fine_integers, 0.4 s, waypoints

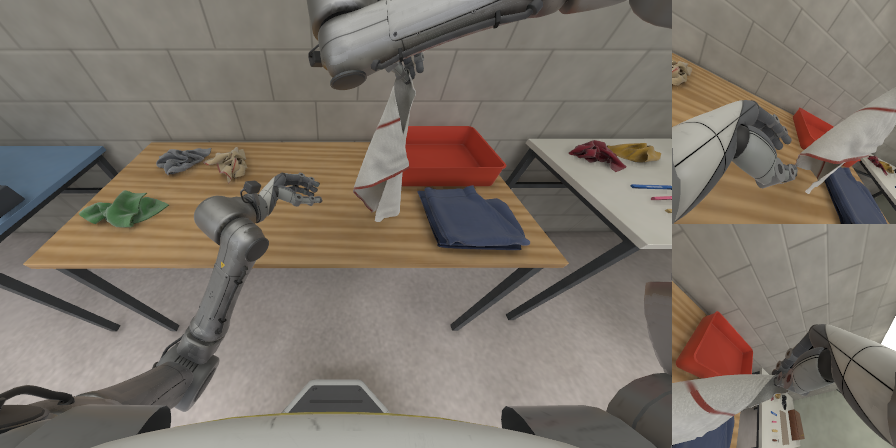R 675 -145 477, 13 -65 -75, 91 -23 36, 0, tips 18 47 134, 26 55 136, 9 53 136, -11 51 132. L 575 56 242, 22 -90 -38, -97 -24 0, 33, tips 15 -26 134, 25 -75 135, 7 -75 135, -12 -76 132. Base. Head 0 49. Camera 134 1 623, 66 0 -75, 0 -100 0
67525,-14517,47658,20239,13840,-3629,0,1788,4678,13445,2589,5509,13603,859,5322,13558,-1135,5122,13161,57548,5572,24159,16991,-13225,11410,3262,1457,-2636,13426,2520,-7511,13515,653,-7524,13490,-1172,-7594,13165,0,0,0,13,8481

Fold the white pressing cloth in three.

67172,-14325,47668,18807,15974,-2156,0,2211,8036,11606,1931,3237,12483,582,4234,12999,-1136,5118,13162,57475,6080,24138,16633,-13516,11223,3256,1465,-2640,13384,2523,-7514,13513,650,-7529,13487,-1174,-7590,13168,30,-5,1,4,8479
